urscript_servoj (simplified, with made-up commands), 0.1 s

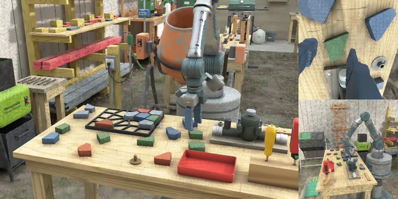R joints 13 23 123 5 46 -76, 416 -75 67, -17 11 -98, -84 51 20, 61. Torso joints 132. Base. Camera 1760 -147 625, -94 -9 -33, -10 100 -1
servoj([0.2333, 0.3967, 2.1416, 0.0890, 0.7989, -1.3287])
rq_move(82)
set_torso([0.132])
set_base([0.000, 0.000, 0.0000])

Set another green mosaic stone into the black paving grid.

servoj([0.2336, 0.4360, 2.1469, 0.0928, 0.7555, -1.3344])
set_base([0.000, 0.000, -0.0001])
